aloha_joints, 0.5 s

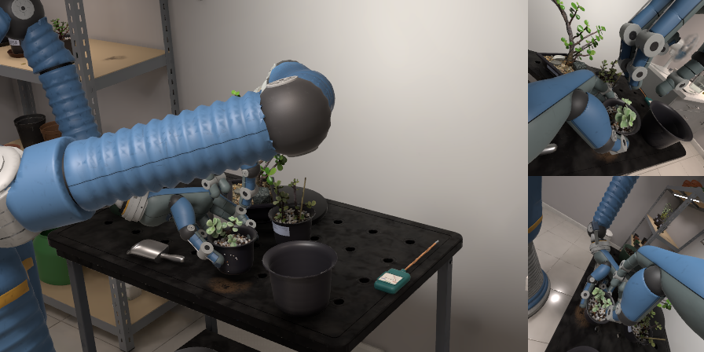R joints 118 56 58 104 -44 -50 -56, 597 -239 220, 1 7 -100, 13 99 7, 54, tips 27 35 198, 42 115 199, 11 115 199, -18 64 107. L joints 114 -10 28 109 -16 50 46, 602 -221 82, -1 -82 -57, -100 1 0, 81, tips 26 -19 198, 42 -126 200, 11 -126 199, -19 -68 90. Torso joints 271. Camera -596 -1310 949, 71 58 -40, 61 -79 -6
[1.985, -0.183, 0.485, 1.900, -0.282, 0.865, 0.806, 0.53, 0.026, -0.019, 0.198, 0.042, -0.126, 0.200, 0.011, -0.126, 0.199, -0.019, -0.068, 0.090, 2.059, 0.986, 1.014, 1.818, -0.769, -0.877, -0.973, 0.35, 0.027, 0.035, 0.198, 0.042, 0.115, 0.199, 0.011, 0.115, 0.199, -0.018, 0.064, 0.107, 0.271]

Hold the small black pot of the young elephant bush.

[1.902, -0.204, 0.507, 1.830, -0.247, 0.868, 0.738, 0.43, 0.027, -0.036, 0.197, 0.041, -0.118, 0.199, 0.011, -0.118, 0.198, -0.019, -0.068, 0.090, 2.058, 0.986, 1.015, 1.817, -0.768, -0.877, -0.974, 0.35, 0.027, 0.035, 0.198, 0.042, 0.115, 0.199, 0.011, 0.115, 0.199, -0.018, 0.064, 0.107, 0.271]
